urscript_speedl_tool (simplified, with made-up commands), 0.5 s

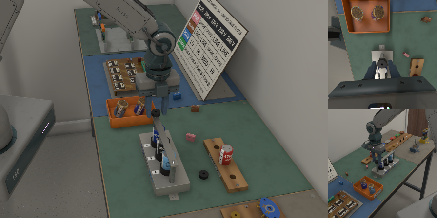R 6 623 840, 0 100 0, 95 0 31, 34. Base. Camera 1592, 3 59 81, 100 -4 0

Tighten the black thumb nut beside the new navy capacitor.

speedl(in_tool([0.001, -0.001, 0.000, -0.01, 0.01, -2.08]), a=5)
rq_move(176)
set_base([0.000, 0.000, 0.000])
